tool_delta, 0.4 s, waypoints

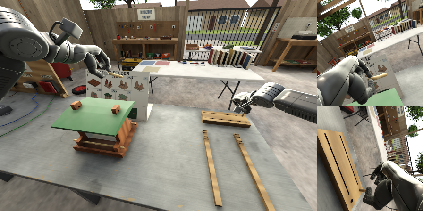R 447 389 471, 45 88 17, -23 -7 97, 11, tips 17 28 106, 17 66 107, 6 43 75, -10 40 66, -21 39 60. L -193 151 408, 31 90 31, -7 35 -93, 1, tips 18 -34 107, 19 -54 108, 6 -45 62, -10 -43 56, -22 -42 51. Base. Head 10 31. Camera 492, -1 60 80, 100 2 0

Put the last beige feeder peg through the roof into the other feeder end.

R456509542499478486499t500500500i500500500m500500500r500500500l500500500 L500500500500500500499t500493496i501507496m500500500r500500500l500500501 B500500500 E499500
